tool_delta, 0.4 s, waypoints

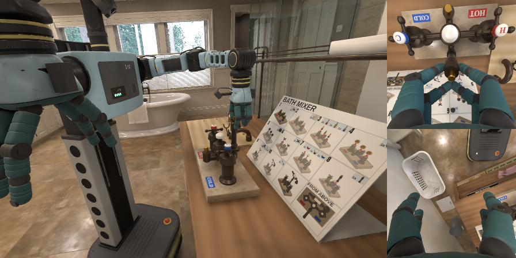R -187 113 212, 0 100 0, 29 0 96, 112, tips 19 -66 131, 19 66 131, -19 66 131, -19 -66 131. L 154 220 598, 0 100 0, -4 0 100, 20, tips 19 18 130, 19 -18 131, -19 -5 126, -19 5 126. Base. Camera 416, -2 36 93, 100 7 0

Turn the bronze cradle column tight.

R501500500 L511485499500500622485t500474488i500536479m500521485r500478486 B500500500
